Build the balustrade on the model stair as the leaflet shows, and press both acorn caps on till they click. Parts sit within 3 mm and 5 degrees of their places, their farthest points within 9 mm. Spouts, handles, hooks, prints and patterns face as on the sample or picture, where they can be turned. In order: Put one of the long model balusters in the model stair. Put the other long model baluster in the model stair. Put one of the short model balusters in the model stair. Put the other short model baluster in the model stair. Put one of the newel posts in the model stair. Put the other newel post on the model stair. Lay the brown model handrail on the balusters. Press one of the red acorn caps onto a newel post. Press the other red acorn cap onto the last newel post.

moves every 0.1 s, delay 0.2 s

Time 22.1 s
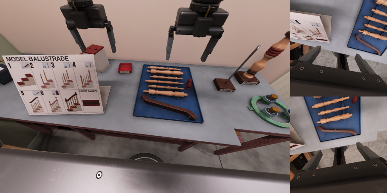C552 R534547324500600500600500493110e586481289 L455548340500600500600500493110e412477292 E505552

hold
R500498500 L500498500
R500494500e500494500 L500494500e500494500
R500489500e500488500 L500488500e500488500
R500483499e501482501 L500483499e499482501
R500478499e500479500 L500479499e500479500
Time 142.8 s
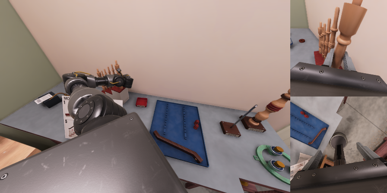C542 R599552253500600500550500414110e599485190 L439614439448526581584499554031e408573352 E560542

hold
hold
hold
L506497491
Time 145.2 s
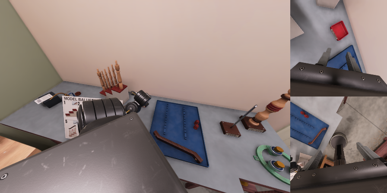C542 R599552253500600500551500414110e599485190 L498642380505581558573457553047e432632323 E560542

L539526464484500489500
L540525462483500490500
L541524461483499491500
L542522461483497492500e536511478
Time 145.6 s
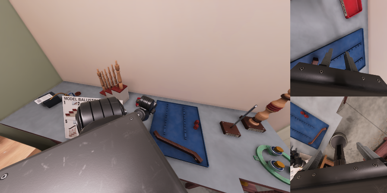C542 R599552253500600500550500414110e599485190 L514653366520590539566458562037e448643309 E560542

L541520461484496494500e533508482
L541518459484495496500e531505483
L540516458484495497500e529503484
L538514457485494498500e526502486
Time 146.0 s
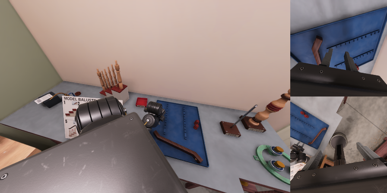C542 R599552253500600500551500414110e599485190 L531662350528594518560468573037e463648300 E560542

L535512455486493500500e523502487
L531509455487493502500e520501489
L527507458488493503500e519500491
L521505462489494503500e516499493
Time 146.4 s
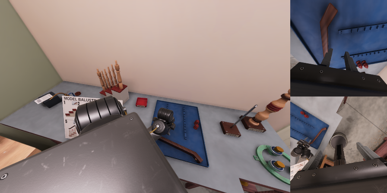C542 R599552253500600500551500414110e599485190 L548668330528596500551485585037e476649293 E560542

L516505469491495504500e513499494
L510506480494497503500
L505507489497499502500
L502505495
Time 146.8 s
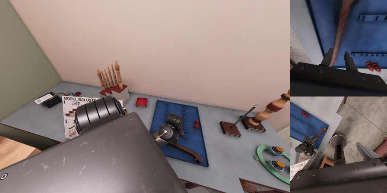C542 R599552253500600500550500414110e599485190 L555670317524597490545499589037e482649291 E560542

hold
hold
hold
hold
L501509500499500500500
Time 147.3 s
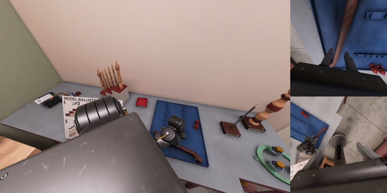C542 R599552253500600500551500414110e599485190 L556672316523597489545500589037e482649290 E560542

L502518500
L503524499499499500500
L503525499
L503522499
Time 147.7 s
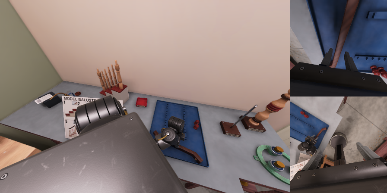C542 R599552253500600500550500414110e599485190 L556678316523597488545501590037e483649286 E560542

L502518499
L501513499
L501508499500500501500
L501503500
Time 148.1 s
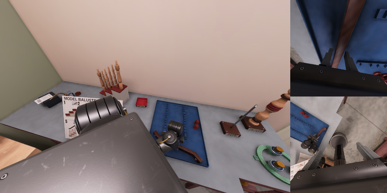C542 R599552253500600500550500414110e599485190 L557686315523596487544501590037e484649281 E560542

L500501500
hold
L500500500500500500463
hold
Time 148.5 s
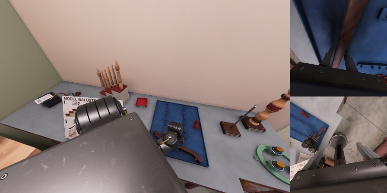C542 R599552253500600500551500414110e599485190 L558687315522597487544501590037e484649281 E560542

hold
hold
hold
hold
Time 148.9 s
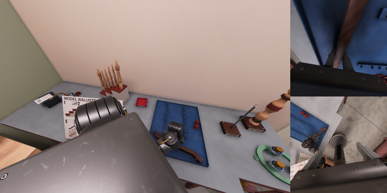C542 R599552253500600500551500414110e599485190 L558687315522597487544501590023e485649281 E560542

L500497499
L499493499
L499487500
L500481501
L500478500
L500481500
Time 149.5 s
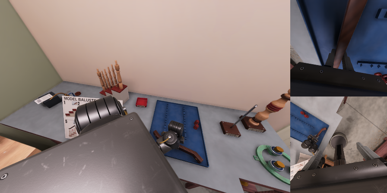C542 R599552253500600500551500414110e599485190 L557683315522597487544501590023e483649284 E560542

L500488500
hold
hold
hold
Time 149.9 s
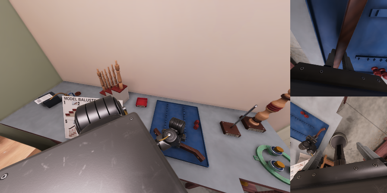C542 R599552253500600500550500414110e599485190 L558677315522597487544501590023e484649287 E560542

L494498509503501499500
L487496519506503498500
L478493530510505498500
L472490537512506498500
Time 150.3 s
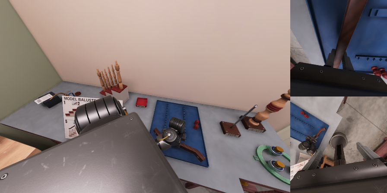C542 R599552253500600500551500414110e599485190 L556676318523597490545499589023e481649289 E560542

L468487543514506499500
L465485545515507500500
L464483545515507502500
L463482544515507503500
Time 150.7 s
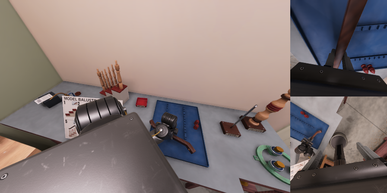C542 R599552253500600500551500414110e599485190 L545672333525597505552483583023e470649295 E560542

L463481543515507504500
L462480543515507505500
L461478542515507506500
L460477540514506507500
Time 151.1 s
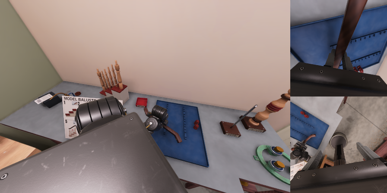C542 R599552253500600500551500414110e599485190 L529664351522595522562469572023e458647304 E560542

L459475540514506508500
L460473539514505509500
L460471537514504511500
L460469535514504512500
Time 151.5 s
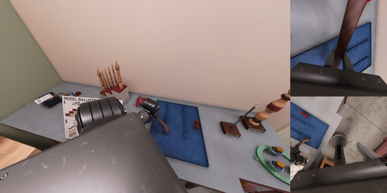C542 R599552253500600500551500414110e599485190 L513655367516591539572462559023e447642313 E560542

L460467534514504512500
L462465532513503512500
L462463531513502513500e468470527
L462462530512502514500e468468525
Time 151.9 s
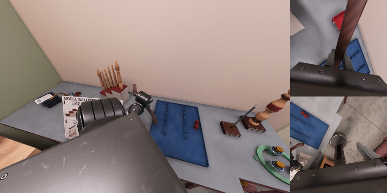C542 R599552252500600500551500414110e599485190 L496642382504583556581465547023e433633323 E560542

L461461529511502515500
L459462527511501516500
L457463526510500516500
L455465524508499516500
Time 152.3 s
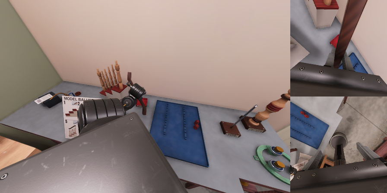C542 R599552252500600500550500414110e599485190 L480627394490572569588475539023e421620331 E560542

L453467523507498516500
L452468523506498517500
L452469523505499517500
L452471523504500517500
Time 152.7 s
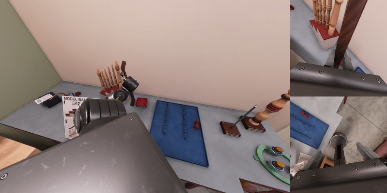C542 R599552253500600500551500414110e599485190 L462613404474560576592492538023e411610333 E560542

L452473524503501517500e483487492
L451474526503502518500
L452476527503504518500
L453479528503505519500
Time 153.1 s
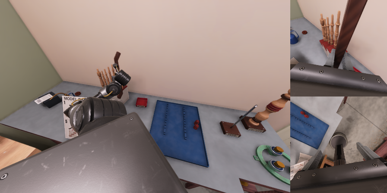C542 R599552253500600500551500414110e599485190 L442601414462549579592512537023e405605330 E560542

L457483527503506519500
L461484527504507519500
L466486526504508518500
L471487526504509517500
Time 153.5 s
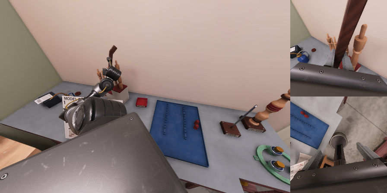C542 R599552252500600500550500414110e599485190 L424592425457535583588535531023e404607325 E560542

L478489526505511516500
L484491525505513514500e494497494
L489493524503514513500
L492495523502516512500
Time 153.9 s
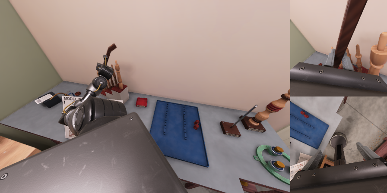C542 R599552252500600500550500414110e599485190 L413587437463520591581554522023e403608322 E560542

L495497521501517511500
L496500518500517511500
L497500516500517510500
L498501514499517510500
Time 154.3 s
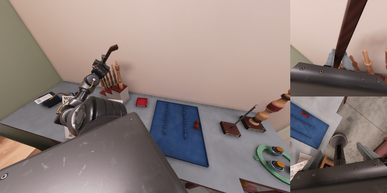C542 R599552252500600500551500414110e599485190 L411585445479513597575566508023e400605322 E560542

L498501513499517510500
L497502511499517510500e496487507
L498503509499516509500e499490508
L499505507500515508500e501492509
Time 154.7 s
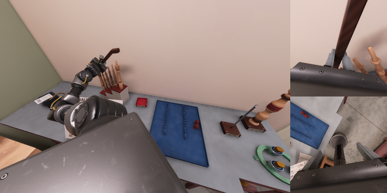C542 R599552253500600500551500414110e599485190 L409585452504512599562578488023e396596324 E560542

L500506505500513507500e502494509
L500507503501510505500
L500508502501507503500
L500509501500504502500
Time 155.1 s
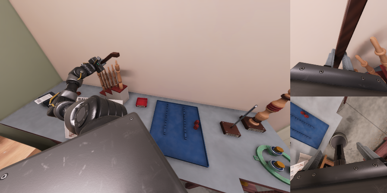C542 R599552252500600500550500414110e599485190 L409587455521514597550583477023e397594327 E560542

hold
hold
hold
L500500499
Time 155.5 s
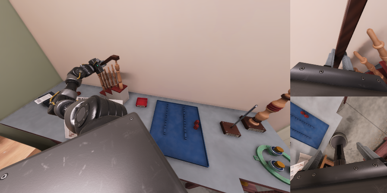C542 R599552252500600500550500414110e599485190 L409590456527514595546585474023e397593328 E560542

L500501499501500500500
L500502499
L500503500501499500500
L500503500
L501504499
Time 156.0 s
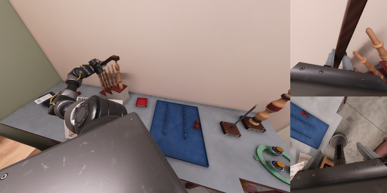C542 R599552252500600500551500414110e599485190 L409591455527514595546585475023e397594328 E560542

L501505499
L500505499
L500505499
L500505499
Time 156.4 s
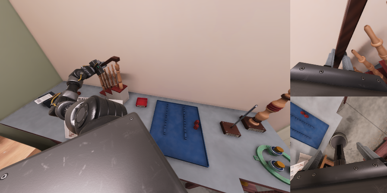C542 R599552252500600500551500414110e599485190 L409593456526513596546585476023e397595327 E560542

L500505500
L500505500
L500506499
L500506499
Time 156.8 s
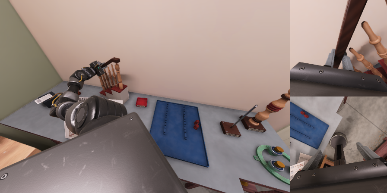C542 R599552252500600500551500414110e599485190 L409595456526513596546585476023e398596327 E560542

L500505500
L500504500
L500505499
L500505499
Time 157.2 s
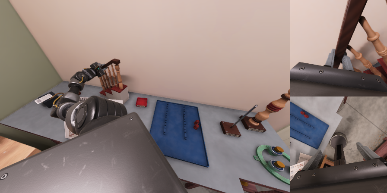C542 R599552252500600500551500414110e599485190 L409598456526513596546585476023e398597327 E560542

L501505500
L501505500
L500505499
L500505499
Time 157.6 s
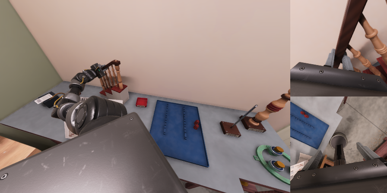C542 R599552252500600500550500414110e599485190 L409600456526513596546585476023e399599327 E560542

L500505500
L500506500
L500508500499500501500
hold
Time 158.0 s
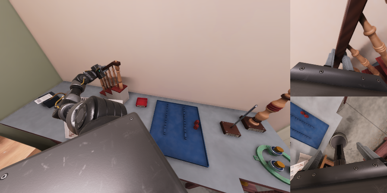C542 R599552253500600500550500414110e599485190 L409602456526513596547585476023e399599327 E560542

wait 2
L499509501
L499511501
L499512501
L500514501497500502500
